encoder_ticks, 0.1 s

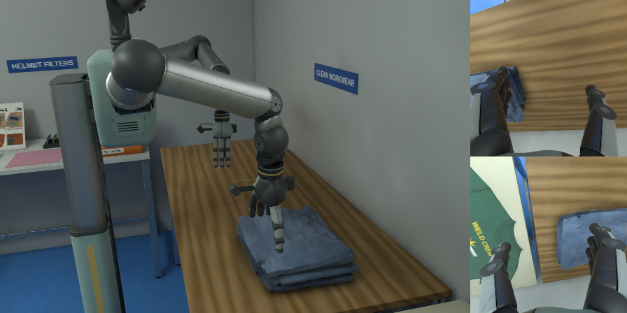R joints 3 108 -20 116 -63 16 24, 363 -486 1059, 0 14 -99, -2 99 14, 126, tips 0 -74 145, 23 73 147, 0 72 147, -23 73 147. L joints 103 41 -113 132 -68 -1 72, 375 146 1031, -2 -8 -100, 29 95 -9, 126, tips 0 73 145, 23 -72 147, 0 -72 147, -23 -72 147. Torso joints 859. Base. Camera 100 -1385 1558, 19 93 -32, 97 -22 -5
2080,3275,1820,3364,1328,2231,2316,126,0,-74,145,23,73,147,0,72,147,-23,73,147,3220,2512,763,3552,1275,2038,2868,126,0,73,145,23,-72,147,0,-72,147,-23,-72,147,859,0,0,2048

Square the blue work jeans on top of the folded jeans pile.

2060,3298,1827,3378,1350,2239,2317,126,0,-76,145,23,74,147,0,74,147,-23,74,147,3225,2519,764,3558,1271,2043,2864,126,0,76,145,23,-74,147,0,-74,147,-23,-74,147,859,0,0,2048
